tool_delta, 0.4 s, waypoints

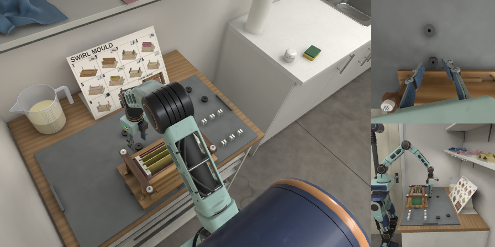R -126 985 594, 0 100 0, 61 0 79, 56. Base. Camera 1052, 6 82 57, 100 -8 0

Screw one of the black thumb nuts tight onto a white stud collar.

R499500531500500501500 B500500500
